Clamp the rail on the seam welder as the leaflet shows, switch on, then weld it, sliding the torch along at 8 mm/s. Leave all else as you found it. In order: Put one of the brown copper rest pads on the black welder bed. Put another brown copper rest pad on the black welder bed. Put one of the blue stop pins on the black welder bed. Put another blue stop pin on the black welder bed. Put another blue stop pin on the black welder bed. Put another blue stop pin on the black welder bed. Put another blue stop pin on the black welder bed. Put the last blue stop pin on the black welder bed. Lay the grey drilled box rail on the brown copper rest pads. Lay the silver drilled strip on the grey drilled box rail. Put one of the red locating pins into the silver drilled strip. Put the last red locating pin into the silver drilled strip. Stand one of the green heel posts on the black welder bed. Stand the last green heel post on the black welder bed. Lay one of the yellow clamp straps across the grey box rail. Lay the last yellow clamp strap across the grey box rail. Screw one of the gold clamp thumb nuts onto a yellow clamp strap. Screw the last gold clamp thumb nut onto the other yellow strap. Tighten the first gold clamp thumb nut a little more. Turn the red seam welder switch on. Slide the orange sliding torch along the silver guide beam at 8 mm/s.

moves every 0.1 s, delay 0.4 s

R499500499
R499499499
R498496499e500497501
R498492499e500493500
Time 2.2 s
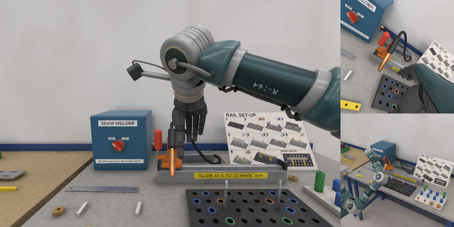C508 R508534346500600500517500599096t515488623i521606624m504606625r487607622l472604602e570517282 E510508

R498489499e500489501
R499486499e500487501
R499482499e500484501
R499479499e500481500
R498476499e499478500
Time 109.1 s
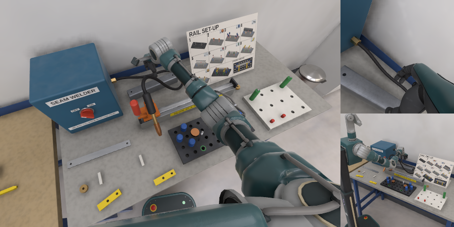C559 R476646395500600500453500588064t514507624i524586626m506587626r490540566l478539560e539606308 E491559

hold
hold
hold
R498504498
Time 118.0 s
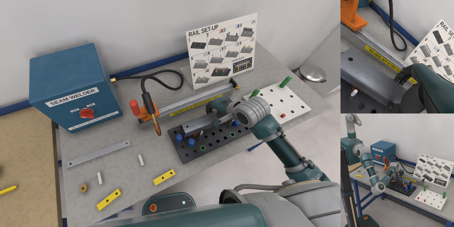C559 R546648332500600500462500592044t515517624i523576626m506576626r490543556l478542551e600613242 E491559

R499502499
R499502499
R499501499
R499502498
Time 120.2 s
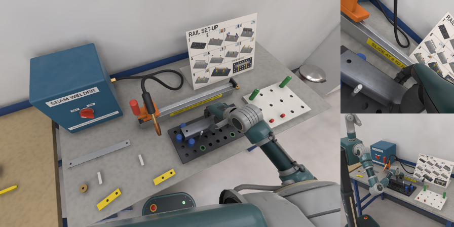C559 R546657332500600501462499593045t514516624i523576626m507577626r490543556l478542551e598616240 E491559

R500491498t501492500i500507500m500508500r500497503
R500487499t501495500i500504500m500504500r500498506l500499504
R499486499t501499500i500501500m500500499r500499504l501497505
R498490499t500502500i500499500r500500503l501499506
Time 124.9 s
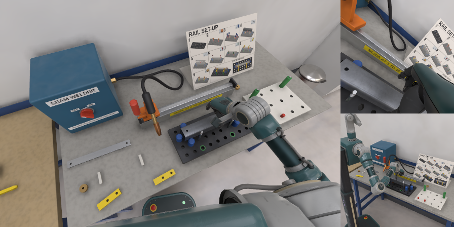C559 R546647332500600501463499593054t515500624i515594626m506544574r490540566l478539560e600613242 E491559

R448474487t500504497i500497493
R442486486i500497498
R441493485t500505499i501496499m500500499r500500499l501500499
R440498484t500501499i500500499m500499500r500500501l501500500
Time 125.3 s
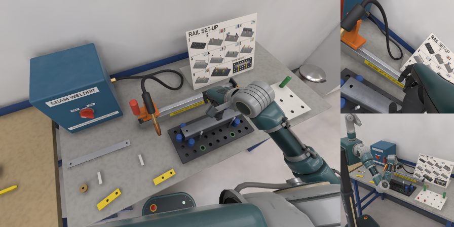C559 R536628330500600501463499593031t516515609i516579612m506544574r490540566l478539560e600612252 E491559

R440499484i500499500r500500501
R440500485500501500500i500501500m500500501
R440501485i500499500
R440500485
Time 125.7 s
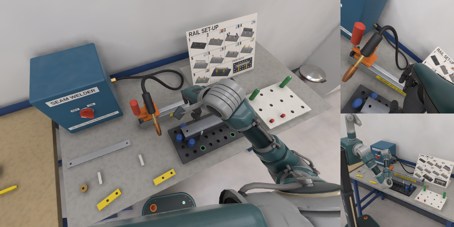C559 R514622325500600501462500593025t516519607i517574608m506544574r490540565l479539559e587619268 E491559

R441500485
R441500485e454496522
R441500485e460486530
R441500486e457486525
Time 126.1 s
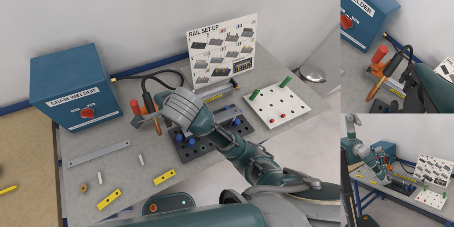C559 R491623319500600501463500593026t516519606i516575608m506543575r490540566l479539560e565626278 E491559

R441500485e450491511
R440500484e448493504
R440500484e453485510
R441503485500500501500e459476519
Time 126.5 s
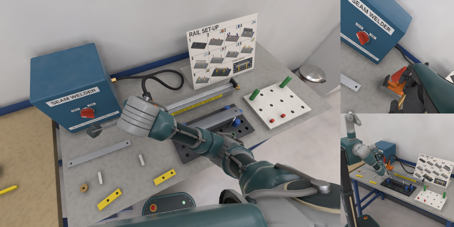C559 R468622314501600501463500593026t516519606i516575608m506544575r490540566l479539560e545625287 E491559

R444508486e464471522
R450518488e470472519
R456527489e476474515
R466537491e484478513
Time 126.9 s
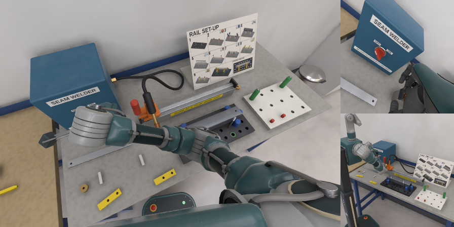C559 R444623308501600501463500593026t516519606i516575608m506544575r490540566l479539560e525621291 E491559

R477544494e491487507
R488549497e499501499
R495550498e504511492
R500550498e507516489
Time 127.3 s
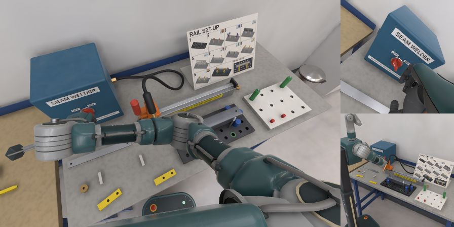C559 R425631303501600501463500593026t516519606i516575608m506544575r490540566l479539560e512610299 E491559

R501550499e507515488
R502550499e506516486
R501547499e505520479
R501538498e504519480
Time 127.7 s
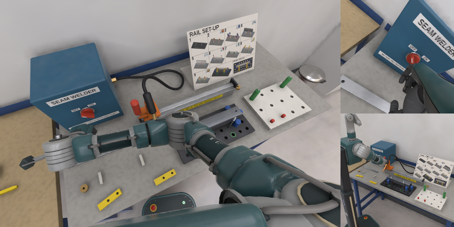C559 R420650302501600500463500593026t516519606i516575608m506544575r490540566l479539560e510608299 E491559

R501527499
R500514499
hold
R500500499
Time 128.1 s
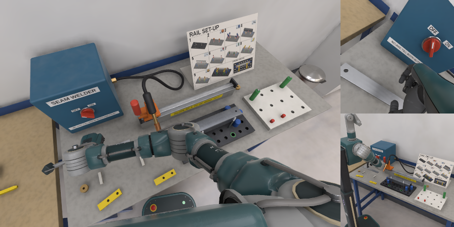C559 R420669302501600500463500593026t516519606i516575608m506544575r490540566l479539560e512615293 E491559

hold
hold
hold
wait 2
R501499499
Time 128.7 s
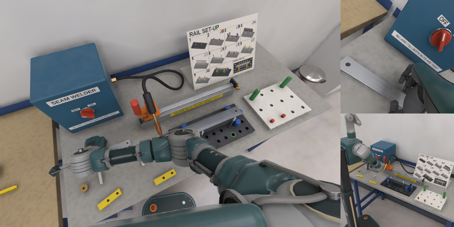C559 R420674302500600500463500593026t516519606i516575608m506544575r490540566l479539560e513618289 E491559

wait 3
R500501499
R500503498
R501504497500499500500
R501504496
R501505497
R500505498
